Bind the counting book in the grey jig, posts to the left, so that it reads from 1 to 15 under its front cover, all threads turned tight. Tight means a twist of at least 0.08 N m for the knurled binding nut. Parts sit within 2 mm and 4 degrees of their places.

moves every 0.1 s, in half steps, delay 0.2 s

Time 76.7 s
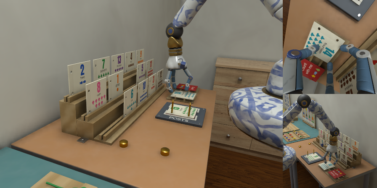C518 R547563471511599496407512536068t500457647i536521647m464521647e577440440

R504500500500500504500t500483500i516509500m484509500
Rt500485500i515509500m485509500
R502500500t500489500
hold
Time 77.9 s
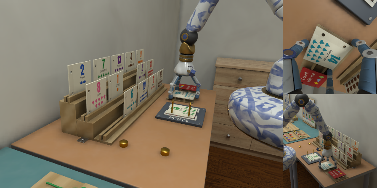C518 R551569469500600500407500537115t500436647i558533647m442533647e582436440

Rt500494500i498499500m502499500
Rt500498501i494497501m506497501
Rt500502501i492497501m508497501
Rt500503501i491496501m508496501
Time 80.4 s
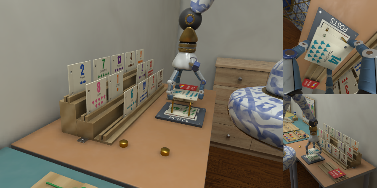C518 R541554424502600500407502536111t500436648i556530647m444530647e583423412

R500518500
R498512500
R500504500i491498501
hold
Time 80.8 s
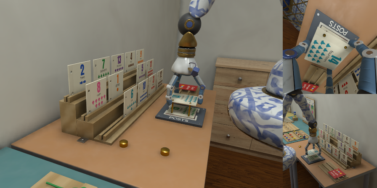C518 R541558423502600500407502537111t500436648i556530647m444530647e579425412

hold
R500500500
hold
R500502500
R500516500
R500530500
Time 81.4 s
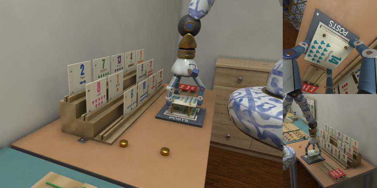C518 R541559423502600500407502536111t500436648i556530647m444530647e579425413

R500536500
R500534500i493499501m506499501
R500522500t500501500i498500500m502500500
R500510500t500499500i501500500m499500500
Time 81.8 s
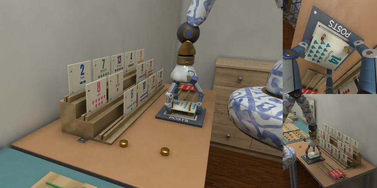C518 R541566423502600500407502536112t500436648i556530647m444530647e573429415

Rt500498500i501501500m499501500
Rt500497500i502501500m499501500
Rt500497500m498501500
Rt500497500i503502500m497502500
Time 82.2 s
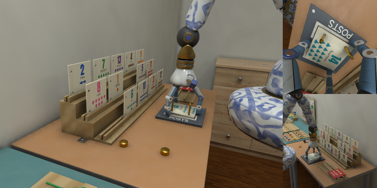C518 R541568423502600500407502536115t500434648i558531647m442531647e572430415

Ri503502500m498501500
R500488500
R500456500
R494424502t500505499i497500500m503501500
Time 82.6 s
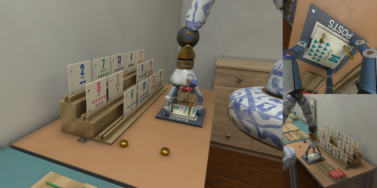C518 R541567423502600500407502536121t500431648i560533647m440532647e572430415

R480408509t500511499i492497500m508498500
R461406516t500511499i490496500m510496500
R439402522t500507499i490495499m509495499
R423404527t500504500i490495500m509495500
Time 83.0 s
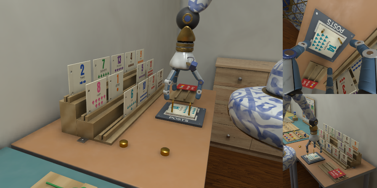C518 R538551424502600500407501536109t500439647i556531647m445532647e582423411

R411412534t500504500i490494500m510494500
R401426538t500505500i489494500m510494500
R392442540t500507500i490494500m510494500
R386454543500500502500t500508500i490494500m510494500
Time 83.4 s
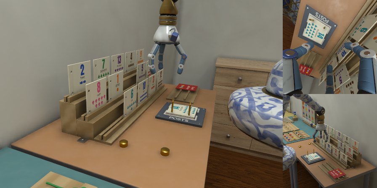C518 R521532431502600500407502536087t500446647i543525647m457525647e585422410

R382462545t500509500i490494500m511494500e430554539
R384466545500500504500t500512500i489494500m511494500
R394474542t500512500i489494500m511494500
R411484536t500512500i489494500m511494500
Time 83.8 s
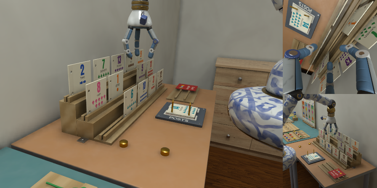C518 R496522440502600500407502536061t500456647i531518647m469518647e571431417

R439502524t500513500i495497500m505497500
R465514513t500513500i495497500m505497500
R484510507t500502499i496497498m505497498
Rt500500499i499499500m501499500
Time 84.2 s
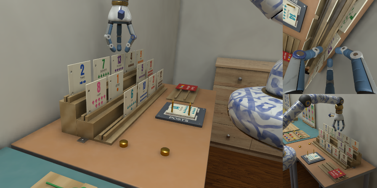C518 R479520447501600500407501536032t500474647i521512647m480512647e556446422

Rt500502500i499499500m501499500
Rt500507499i495498498m505497498
Rt500509498i491495496m508495496
R500514500t500502500i497499500m502499500
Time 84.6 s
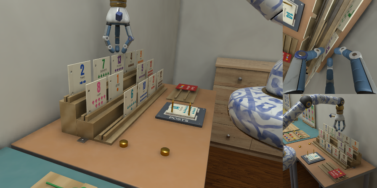C518 R479521447500600500407500536025t500478646i517510646m483510646e556447423

R498536500t500502501
R498540500t500502501i500500502m500500502
R500522500t500503501i498499501m502499501
R502506500t500504501i497498501m503498501
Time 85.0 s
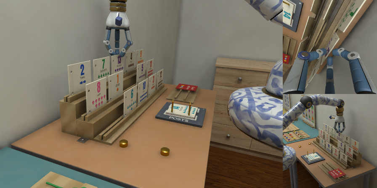C518 R478526447501600500407501536018t500482646i514508646m486508646e555448423

R500502500t500504500i496498500m504498500
Rt500505500i496497500m504497500
Rt500506500i496497500m505497500
Rt500505500i496497500m505497500
